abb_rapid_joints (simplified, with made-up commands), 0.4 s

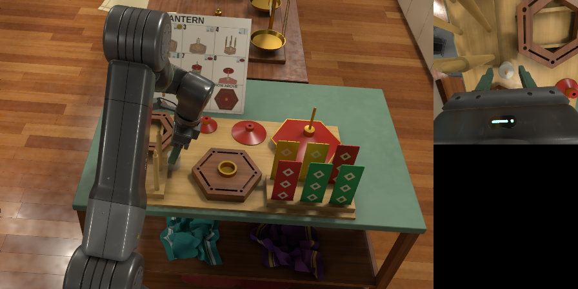R joints -21 46 84 19 54 71, 529 171 76, -13 23 -97, 88 47 0, 56. Torso joints 441. Base. Camera -237 -355 1039, 63 32 -71, 51 -86 6
MoveAbsJ [-20.6,45.9,83.8,18.5,53.9,70.8], v10, fine, tool0;
g_MoveTo 56.3;
Set_torso [441.5];
Set_base [0.0,0.0,0.0];

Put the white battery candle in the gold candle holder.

MoveAbsJ [-20.5,48.3,84.0,19.1,51.6,69.7], v60, fine, tool0;
g_MoveTo 16.2;
Set_base [-0.1,0.1,0.0];
